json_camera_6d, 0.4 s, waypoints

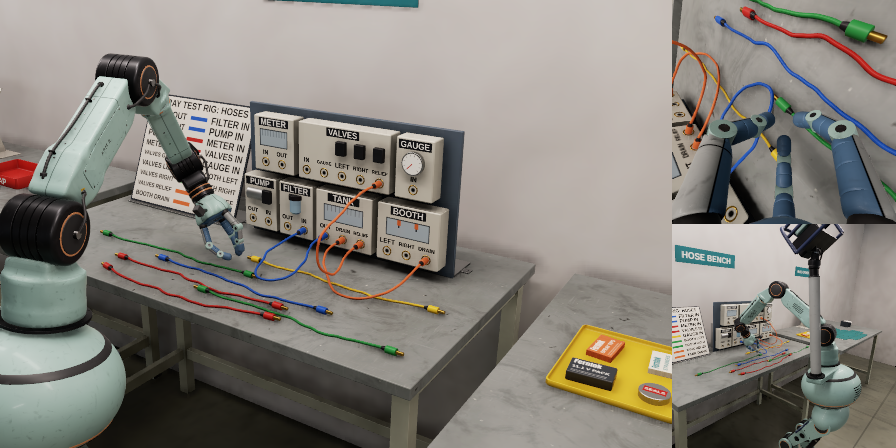R -250 65 1798, 51 86 -7, -64 43 63, 25, tips 0 -21 147, 18 10 147, -18 10 147. Base. Camera 748, 1 -94 -35
{"arm": {"position": [-0.250, 0.065, 1.798], "rotation": [-0.571, 0.279, -0.772, -0.642, 0.433, 0.632], "gripper": 0.025, "thumb": [0.000, -0.021, 0.147], "index": [0.018, 0.010, 0.147], "middle": [-0.018, 0.010, 0.147]}, "base": [0.000, 0.000, 0.000]}

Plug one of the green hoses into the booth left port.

{"arm": {"position": [-0.219, 0.096, 1.787], "rotation": [-0.578, 0.274, -0.769, -0.518, 0.605, 0.605], "gripper": 0.026, "thumb": [0.000, -0.021, 0.147], "index": [0.018, 0.011, 0.147], "middle": [-0.018, 0.010, 0.147]}, "base": [0.000, 0.000, 0.000]}
